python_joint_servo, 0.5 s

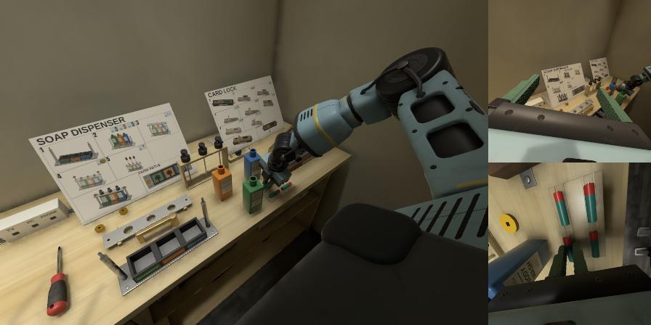R joints -38 128 22 97 -87 31 128, 522 -436 31, 26 0 -97, -97 0 -26, 13. L joints 43 51 18 133 -96 56 -9, 475 284 421, 76 -65 -7, -65 -75 -14, 110. Torso joints 424. Base. Head -38 40. Camera 172 -52 563, 61 -47 -64, -61 -79 0
right.servo_j([-0.667, 2.226, 0.377, 1.685, -1.521, 0.540, 2.229])
right.gripper.move(0.013)
left.servo_j([0.757, 0.889, 0.308, 2.318, -1.683, 0.983, -0.150])
left.gripper.move(0.110)
torso.move(0.424)
base.move(0.000, 0.000, 0.000)
head.move(-0.659, 0.692)

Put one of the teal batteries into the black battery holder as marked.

right.servo_j([-0.488, 2.134, 0.410, 1.725, -1.441, 0.727, 1.566])
right.gripper.move(0.011)
left.servo_j([0.763, 0.892, 0.307, 2.319, -1.682, 0.984, -0.146])
torso.move(0.423)
head.move(-0.656, 0.693)
